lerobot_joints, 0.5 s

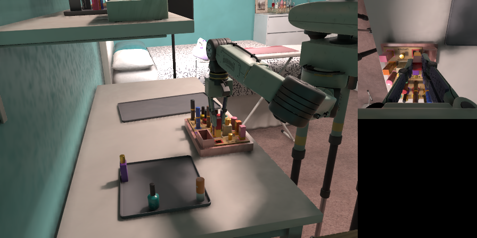R joints -31 104 67 129 -116 -98 6, 489 -203 929, 1 0 -100, 94 -34 1, 19. Torso joints 587. Base. Camera 1073 562 1344, -45 -80 -39, -86 50 -4
{"j1.pos": -30.9, "j2.pos": 104.5, "j3.pos": 66.6, "j4.pos": 129.4, "j5.pos": -115.8, "j6.pos": -97.9, "j7.pos": 6.3, "grip.pos": 16, "t1.pos": 587.2, "forward.pos": 0.0, "left.pos": 0.0, "turn_left.pos": 0.0}

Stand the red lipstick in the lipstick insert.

{"j1.pos": -30.9, "j2.pos": 103.2, "j3.pos": 68.5, "j4.pos": 131.3, "j5.pos": -114.0, "j6.pos": -96.5, "j7.pos": 5.4, "grip.pos": 8, "t1.pos": 588.1, "forward.pos": -0.1, "left.pos": -0.2, "turn_left.pos": 0.0}
